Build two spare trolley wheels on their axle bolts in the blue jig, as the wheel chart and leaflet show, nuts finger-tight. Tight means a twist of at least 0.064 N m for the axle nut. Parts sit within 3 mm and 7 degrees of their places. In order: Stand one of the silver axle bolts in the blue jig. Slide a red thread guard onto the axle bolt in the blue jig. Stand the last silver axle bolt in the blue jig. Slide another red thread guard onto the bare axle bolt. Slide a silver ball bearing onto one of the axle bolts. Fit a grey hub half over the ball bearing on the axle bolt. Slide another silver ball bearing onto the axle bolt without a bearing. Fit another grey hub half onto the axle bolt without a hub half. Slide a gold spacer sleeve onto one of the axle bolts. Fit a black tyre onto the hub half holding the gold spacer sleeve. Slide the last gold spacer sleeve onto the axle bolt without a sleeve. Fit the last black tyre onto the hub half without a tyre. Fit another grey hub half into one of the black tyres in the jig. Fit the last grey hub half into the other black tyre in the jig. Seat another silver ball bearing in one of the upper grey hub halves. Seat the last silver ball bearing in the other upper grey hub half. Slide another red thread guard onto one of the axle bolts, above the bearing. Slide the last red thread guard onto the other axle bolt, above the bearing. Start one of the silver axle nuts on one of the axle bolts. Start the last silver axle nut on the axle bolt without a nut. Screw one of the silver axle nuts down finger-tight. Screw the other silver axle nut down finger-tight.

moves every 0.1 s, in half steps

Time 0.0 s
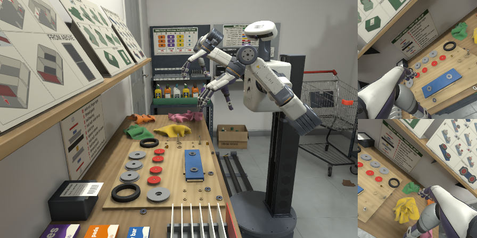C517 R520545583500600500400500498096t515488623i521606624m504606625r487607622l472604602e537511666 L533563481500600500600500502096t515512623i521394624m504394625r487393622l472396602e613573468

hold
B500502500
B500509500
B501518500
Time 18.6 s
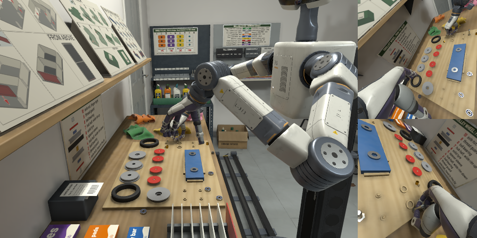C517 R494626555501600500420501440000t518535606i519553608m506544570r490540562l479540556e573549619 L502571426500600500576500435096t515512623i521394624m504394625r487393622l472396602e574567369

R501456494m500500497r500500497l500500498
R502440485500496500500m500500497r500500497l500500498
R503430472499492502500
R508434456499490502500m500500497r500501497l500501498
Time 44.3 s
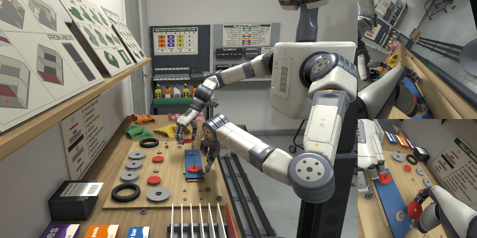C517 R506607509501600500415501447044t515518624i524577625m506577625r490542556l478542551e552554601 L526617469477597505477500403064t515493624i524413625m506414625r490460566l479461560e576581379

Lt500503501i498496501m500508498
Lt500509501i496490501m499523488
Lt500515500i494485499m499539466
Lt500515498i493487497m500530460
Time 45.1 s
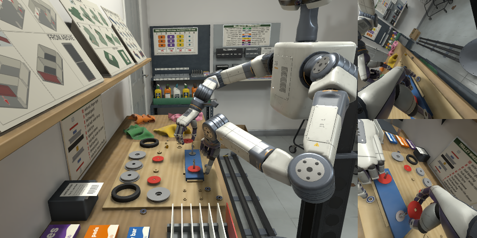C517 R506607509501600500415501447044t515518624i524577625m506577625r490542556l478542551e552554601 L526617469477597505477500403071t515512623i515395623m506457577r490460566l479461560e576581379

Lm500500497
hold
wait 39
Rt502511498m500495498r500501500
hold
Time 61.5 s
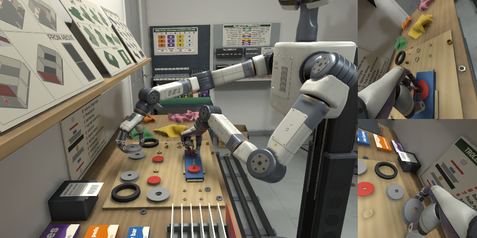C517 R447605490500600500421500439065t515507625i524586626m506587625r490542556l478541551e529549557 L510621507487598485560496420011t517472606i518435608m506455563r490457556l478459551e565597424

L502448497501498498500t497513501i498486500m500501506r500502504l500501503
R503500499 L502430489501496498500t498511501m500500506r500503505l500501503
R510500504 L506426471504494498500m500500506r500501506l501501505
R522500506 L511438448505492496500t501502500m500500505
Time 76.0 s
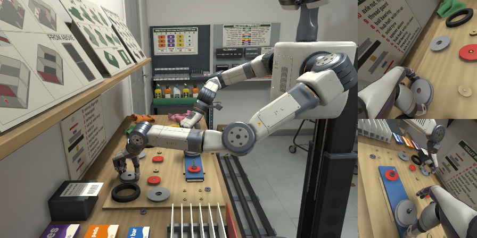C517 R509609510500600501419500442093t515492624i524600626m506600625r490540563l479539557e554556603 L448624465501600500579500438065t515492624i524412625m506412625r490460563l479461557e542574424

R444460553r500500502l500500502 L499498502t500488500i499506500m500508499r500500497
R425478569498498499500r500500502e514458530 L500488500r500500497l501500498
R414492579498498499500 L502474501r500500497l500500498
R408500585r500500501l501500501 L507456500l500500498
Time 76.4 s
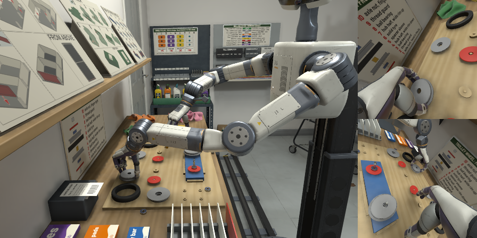C517 R494605523500600500420501441092t515493624i524600626m506600625r490540565l478539559e556548608 L448621465500600500579500438064t515492625i523413625m506412625r490460560l479460554e542573424

R416508580500498500500r500500501 L513440501m500507499r500499497l500500498
R430524565 L529432502
R449542549500498500500 L545432504i500505500r500499498l500499498
R471552529 L566446503
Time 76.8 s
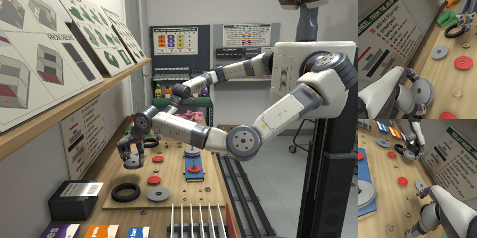C517 R482610535501600500420501440092t515493624i524600626m506600625r490540566l479539559e557547609 L454609466500600500579500438064t515492625i524413625m506412625r490459557l478460552e545575418

R485546512 L580460504
R496532502 L597478506r500499499l500499499
R500516500 L610490509
L617500508
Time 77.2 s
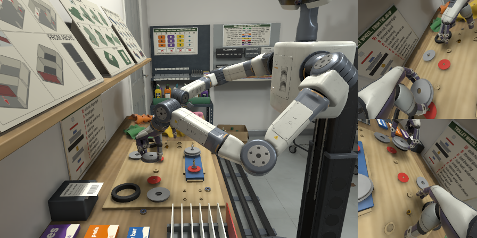C517 R481616536501600500420501439092t515493624i524600626m506600625r490540566l479539559e557550607 L473604467500600500579500438064t515492625i524413625m506412625r490458556l478458551e553583410

R502502501 L621502509r499498499
L620502508
L621502509
L614500509
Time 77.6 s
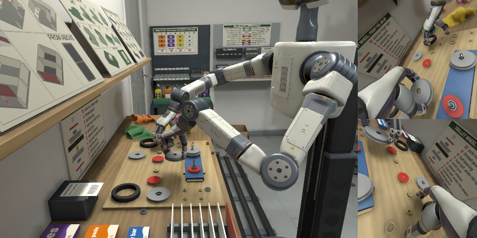C517 R481616536501600500420501439092t515493624i524600626m506600625r490540566l479539559e557550607 L493604468500600500579500438064t515492625i524413625m506412625r490457556l478458551e566591402

L607502509
L585504507
L561506504
L529506502
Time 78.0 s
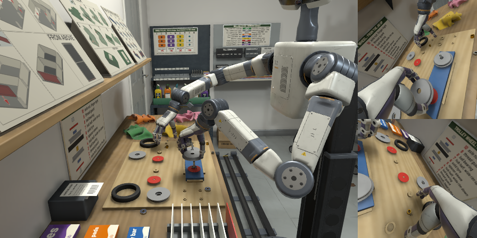C517 R481616536500600500420501439092t515493624i524600626m506600625r490540566l479539559e557550607 L511605469500600500579500438064t515492625i524413625m506412625r490457556l478458551e575595398

L513506501
L502504501
hold
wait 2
Ri499500500m500499500
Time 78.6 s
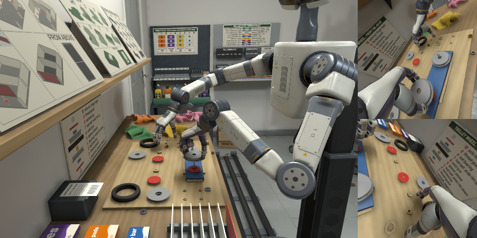C517 R481616536500600500420501439092t515493624i524600626m506600625r490540566l479539559e557550607 L511606470501600500579500438064t515492625i524413625m506412625r490457556l478458551e576595398

Rt500499500i497502499m499486499
Rt500497500i494503499m499458484
Rt500495499i493504498m500448461
Ri495503499m501464455
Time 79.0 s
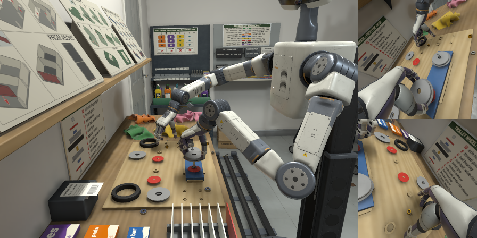C517 R481616536501600500420501439080t514491624i519603625m505568616r490540566l479539559e557550607 L511606470501600500579499438064t515492625i524413625m506412625r490457556l478458551e576595398

Ri497502499m501486467
Rm501499488
Rm500499496
Rt501500500
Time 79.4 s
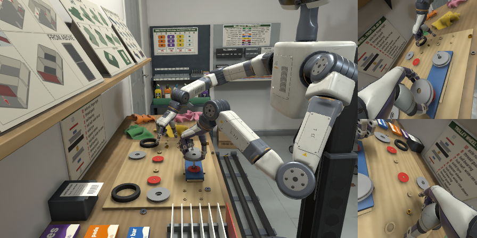C517 R481616536500600500420501439070t515488623i515603625m506544575r490540566l479539559e557550607 L511606470501600500579500438064t515492625i524413625m506412625r490457556l478458551e576595398

R500502500t501511502i500489501 L500504500
R500506500t500511501i500488500m500500499 L499512502
R500512500t500513500i500489499 L499522502498500496500
R500514500t500510495i500490489 L498528503496500495500
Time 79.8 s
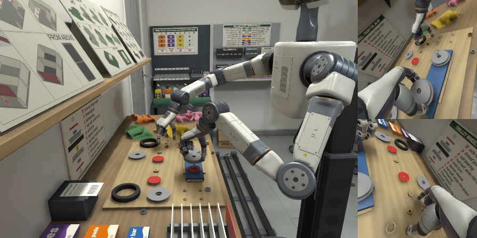C517 R481617536501600500420501439049t515502624i515589624m506543574r490540566l479539559e557550607 L511609470502600499578498438064t515492625i524413625m506412625r490457556l478458551e577595398

R500514500t500511488i501488482 L495530504494500491500
R500512500t501512484i501490485 L495530504492500490500
R501512498t501510487i501491493 L496526502492500490500
R501512498499500502500t501513493i501490499 L496522502493500493500
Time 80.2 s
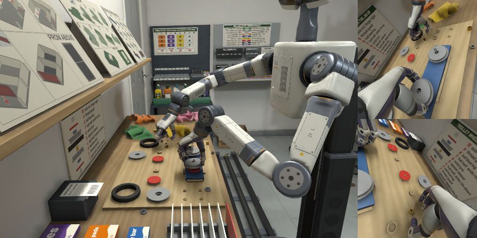C517 R481620536501600500420501439027t517517608i516574608m506544574r490540566l479539559e557552607 L511614470508600494578490438064t515492625i524413625m506412625r490457556l478458551e575596400

R501512498i501495500 L497514501
R500514500t500504499i501495500 L499510502
R500514500 L500506500
R500512500t500499500 L500506500
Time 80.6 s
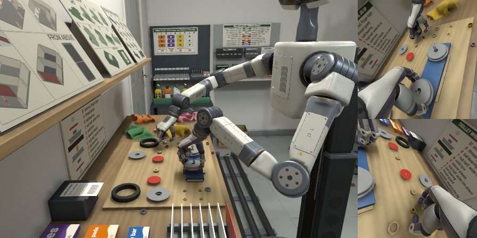C517 R481622536500600500420500439017t517523606i518567608m506543574r490540566l479539559e557553606 L510616470509599493578489438064t515492625i524413625m506412625r490457556l478458551e575596401

R500514500t501502500
R500522500t501503500 L501502498
R501528498t500500499i500499500e496504495 L504500498
R501528498t499502499i500496498m500500499r500500499l500500499 L505500496
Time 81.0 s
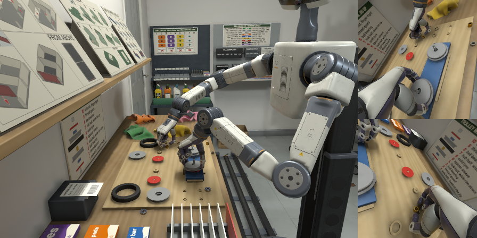C517 R481626536500600500420500439015t517525606i518567608m506543574r490540566l479539559e557554606 L511616470509599493578489438064t515492625i524413625m506412625r490457556l478458551e575596401

R500520500t500504500i500495500m500500501r500499500l500499500 L504500498502500501500
R499512502i500495500m500500501r500499500l500500501 L504500498506500506500
R499506502t501504501i501496501r500500501l500500501 L504500498508500510500
Ri501495500 L504502498510500511500
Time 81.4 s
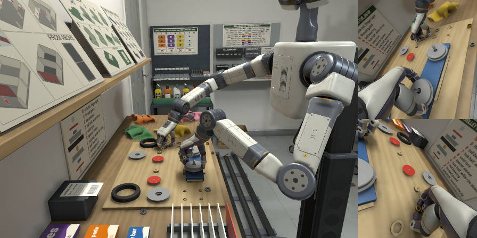C517 R481629536500600500420500439008t517529606i518561608m506543575r490540566l479539560e556555605 L511616470506600496578493438064t515492625i524413625m506412625r490457556l478458551e578597399

Rt500503500i500495500 L501502498508500510500
Rt500503500i500496500 L500504500
Rt500504500
Rt500500499i500499499
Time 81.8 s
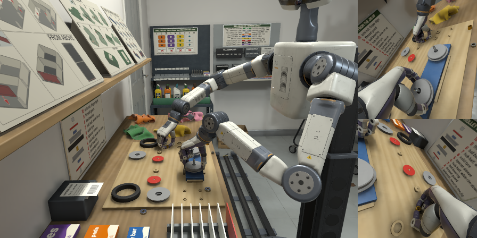C517 R481629535500600500420500439003t518533607i518558609m506543575r490540567l479539560e556555605 L511617470501600499578499438064t515492625i524413625m506412625r490457556l478458551e581597398

Rt500501498i501496498m500500498r500500498l500500499 L500502500
Rt500504497i501494496m500500497r500500497l501500497
Rt501505498i501494497m500500497r500500497
Rt500505498i501493497m500500497r500500497l501501497
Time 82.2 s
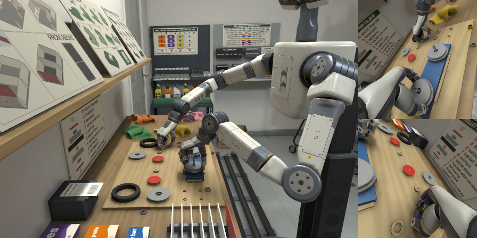C517 R481629536500600500420500439002t518533606i518557608m506543572r490540564l479539558e556555605 L511617470501600499578499438064t515492625i524413625m506412625r490457556l478458551e581597398

R500494500t500505498m500500497r500500497l501500497
R500486500m500500497r500500497l500500498
R500470500m500500497r500500497l500500498
R502452501
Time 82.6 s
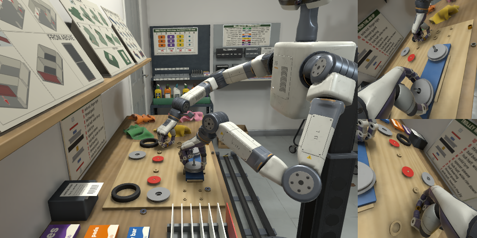C517 R481626536500600500420500439001t518534606i518557609m506543568r490540560l479539555e556554606 L511617470501600499578498438064t515492625i524413625m506412625r490457556l478458551e581597398

R500434500m500500497r500501497l500501498
R500426500
R500430500m500500497l500501498
R500442500
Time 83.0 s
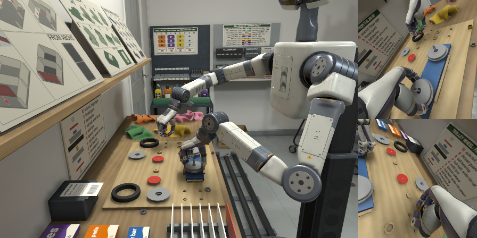C517 R481612536500600500420500440001t518534606i518557609m506544564r490541557l478541552e557549608 L511617470501600499578499438064t515492625i524413625m506412625r490457556l478458551e581597398

R501462498m500501498r500501499l500501499
R501480498
hold
R499498502r499501499
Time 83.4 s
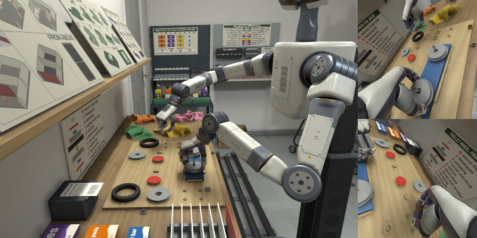C517 R481608535500600500420500439002t518534606i518557609m506544563r490542557l478542551e557547609 L511617470501600499578498438064t515492625i524413625m506412625r490457556l478458551e581597398

Lt501488499i499505500m501507500
hold
hold
hold
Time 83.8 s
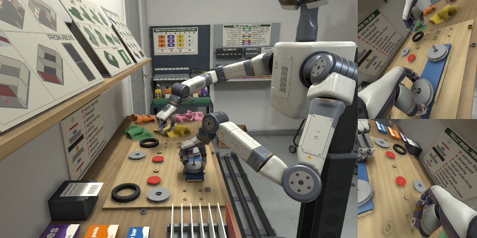C517 R481608536500600500420500439002t518534606i518557609m506544563r490542556l478542551e557547609 L511617470501600499578498438064t515492624i524413625m507413626r490457556l478458551e581597398

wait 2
L500502500
hold
L500502500500498500500t501491500i499504500m500505499
L500500500500496500500t500497500i500501500m500502500
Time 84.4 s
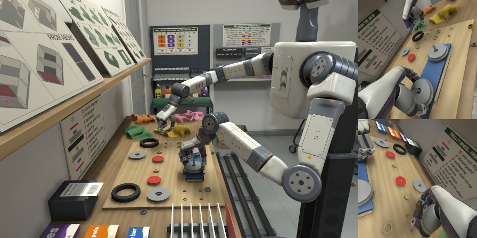C517 R481608536500600500420500439002t518534606i518557609m506544563r490542556l478542551e557547609 L511618470501600499579498439065t516493624i523413625m507413626r490457556l478458551e581597398

R501500498 L500500500500492500500t500501500i500499500m500499500
R505500489 Lt500503500i500497500m500497500
R510500476 L500496500t500501500i500499500m500499500
R521500454 L500486500t500502500i500498500m500497500
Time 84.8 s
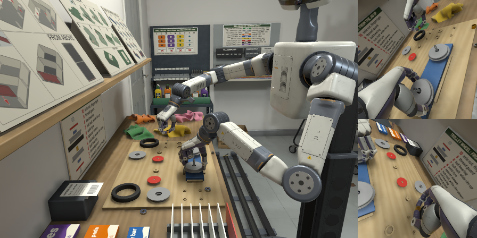C517 R482608533500600500420500440002t518534606i518557609m506544563r490542556l478542551e557547608 L511617470501600499581498441069t515495624i524411625m507410626r490457556l478458551e581598398

R531500434499500502500e483506482 L498476499t500510500i500491500m500491500r500501502l500501501
R540500412i502492495m500501500r500501500l500500499 L490462496t500518499i500486500m500483500r501504503l501503503
R545498401499500502500 L482450491r500501505l500501504
R547500393 L462448481i500493498m500493499r500501504l501501503
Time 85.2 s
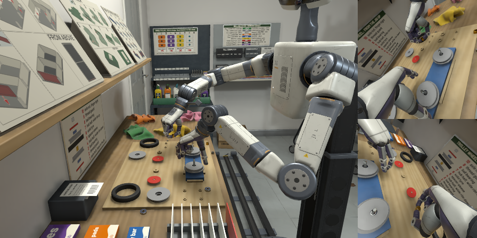C517 R490608516499600499420499439002t518534606i519557608m506545563r490543556l478542551e552550603 L509609469501600499581499441096t515512623i524397625m507394626r490459560l478460554e578596399

R547500393499500502500 L444456468500502500500r500499505l500499504
R550502392 L423474457i500497499l501501504
R549500394498500503500e463528438 L409488449r500500503l501501504
R548500391 L400496446r500500502
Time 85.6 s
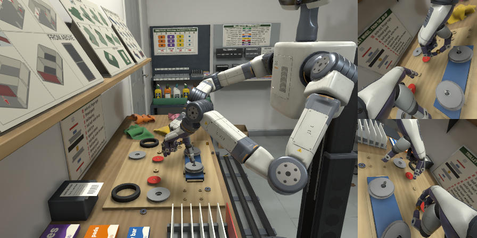C517 R499608495497600498420497440002t518534606i519557608m506545563r490543556l478542551e545556592 L494605461502600499580498440096t516513623i524395625m507394625r490459564l479461559e569591397

R547500393497500501500 L398498444501502503500l500500501
R547500397497500501500 L396500443r500501501
R543498407 L398500444
R534498425499500502500 L396498443
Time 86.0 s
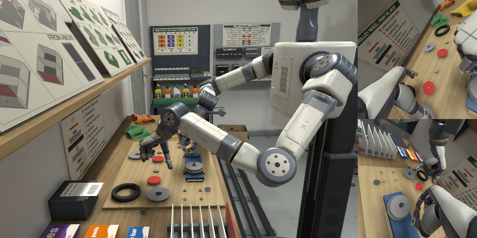C517 R507608478497600497420496440002t518534606i519557608m506545563r490543556l478542551e539562578 L477605451501600500580499439096t515513623i524394624m507394625r490460566l479461560e561584398

R525500445499500502500e485508451 L398500444499502502500
R513502471 L400502446
R507500485 L405506449
L425522458
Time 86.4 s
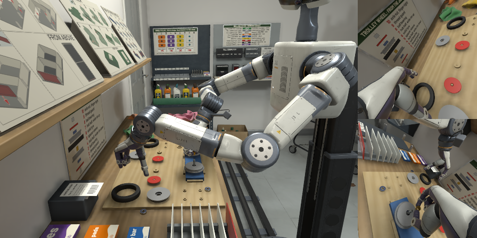C517 R510608471496600497420495440002t518534606i519557608m506545563r490543556l478542551e537563571 L455605439501600500579499439096t515513623i524394624m507394625r490460566l479461560e550575402

L447538472
L470546484
L485542493
L495530497
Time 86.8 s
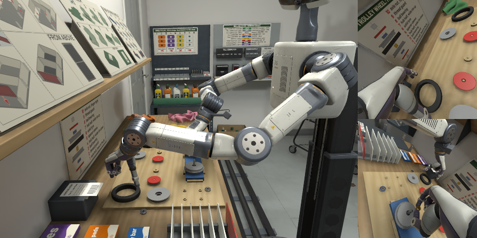C517 R510608471496600497420495440002t518534606i519557608m506545563r490543556l478542551e537563571 L449613436501600499579499439096t515513623i524394624m507394625r490460566l479461560e546572406

hold
L500504500
hold
L500500500500502500500
L500500500
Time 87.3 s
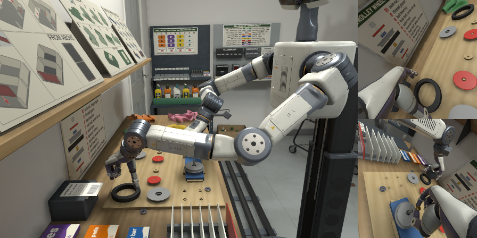C517 R510608471496600497420495440002t518534606i519557608m506545563r490543556l478542551e537563571 L449614436500600499579499439096t515513623i524394624m507394625r490460566l479461560e546573406

hold
Rt501504498
hold
hold
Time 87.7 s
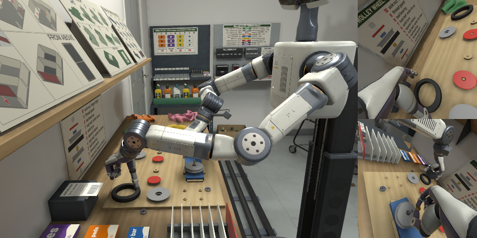C517 R510608471496600497420495440002t518534606i519556608m506545563r490543556l478542551e537563571 L449614436500600499578499438096t515513623i524394624m507394625r490460566l479461560e546572407

R501508498 L500512500
R504516498 L501524498
R504522498 L503536499
R501520498502500501500 L502540501502498501500
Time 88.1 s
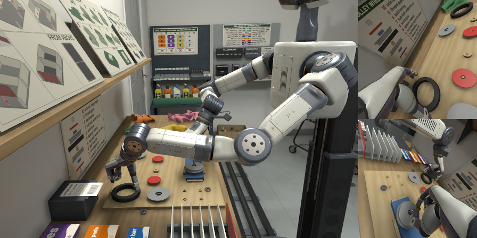C517 R511611470496600497420495440002t519534606i519556608m506545563r490543556l478542551e538564570 L450618436501600499578499438096t515513623i524394624m507394625r490460566l479461560e547573407

R500514500 L500536500
R500510500 L500528500
R497506501 L500516500
R496504500 Lt500495501i500505501m500506500
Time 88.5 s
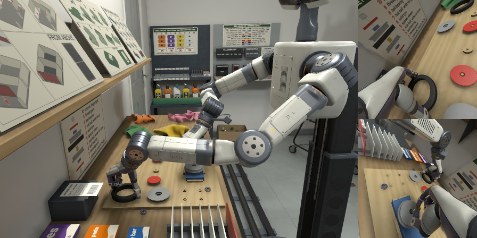C517 R510613470496600497420495440002t519534606i519556608m506545563r490543556l478542551e538566570 L450624436500600500579500439096t515513623i524394624m507394625r490460566l479461560e547575408

R497504501
L499504497t500494501i500499500m500506500
R500506500 Lt500495502i500499500m500501500
R500506500 L499502497t500490504i500502501m500502501r500500499l500500499
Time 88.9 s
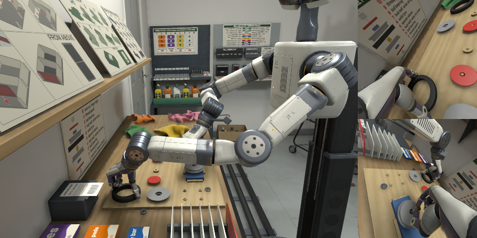C517 R510613470496600497420495440002t519534606i519556608m506545563r490543556l478542551e538566570 L450624436500600500579500439096t516511623i524396625m507399625r490460566l479461560e547575409

R500506500 L500494500t499486504i499506502m499505501r500500497l501500497
L498484499i499508502m499507501
L498464499t500488503r500500497l501499497
L498444499r500500497l501499497
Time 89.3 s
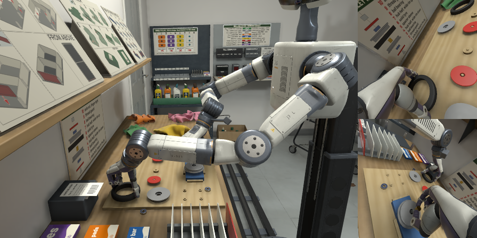C517 R510613470496600497420495440002t519534606i519556608m506545563r490543556l478542551e539566570 L450621436500600500579500439096t515509624i523397625m506399625r490460563l479461556e547575408

L500428500i500505502r500500497
L499426502r500500497l500500498
L499436502
L500452500i500506502r500499497l500500498
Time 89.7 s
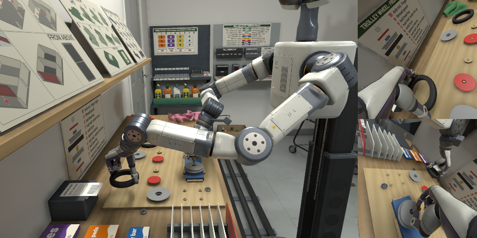C517 R510613470496600497420495440002t519534606i519556608m506545563r490543556l478542551e539566570 L450608436500600500579500439096t515509624i524397625m506399625r490460559l479460554e546571405

L500472500
hold
Lm501506500r499499499l500499499
L500500500
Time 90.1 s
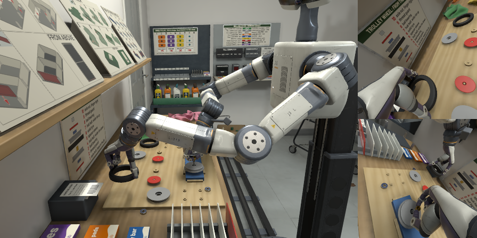C517 R510614470496600497420495440002t519534606i519556608m506545563r490543556l478542551e539566570 L450604436500600500579500439096t515509624i524397625m506399625r490459557l479460552e546570405

hold
Li499506502r500498499l500499499
hold
hold
R500510500
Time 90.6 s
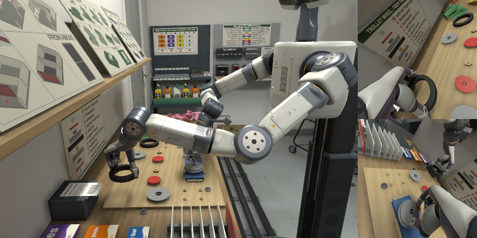C517 R510614470496600497420495440002t519533606i519556608m506545563r490543556l478542551e539566570 L450604436500600500579500439096t515509624i524397625m507399625r490457556l478458551e546570405

R500520500
R500530500
R500532500
R502528501
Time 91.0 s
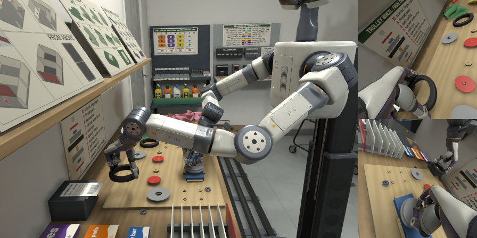C517 R510619470496600498420495440002t519534606i519556608m506545563r490543556l478542551e540568570 L450604436500600500579500439096t515509624i524397625m507399625r490457556l478458551e546570405

R500514500t499503499i500495497
R500504500500504500500t500501500i500498499
R502502501500506500500t500499500i500501500 L502498501
R500500500498506499500t500496501i500503500 L510500506
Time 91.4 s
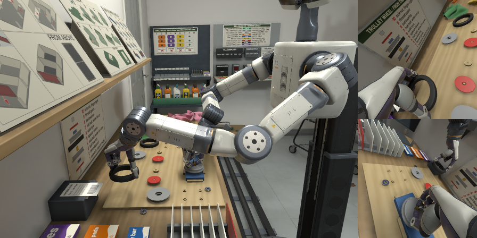C517 R510620470496600497419495442003t519533606i519557608m506545563r490543556l478542551e540569569 L450604436500600500579500439096t515509624i524397625m507399625r490457556l478458551e546570405

R500498500t500499500i501500500 L522500514
R499486502t500497500i500502500 L544500524
R502472504t499491500i499510500m500499503r500499502l500499501 L562498533
R504452512502498501500t497484503i497520500m500499506r500500504l501498505e487472513 L584500542
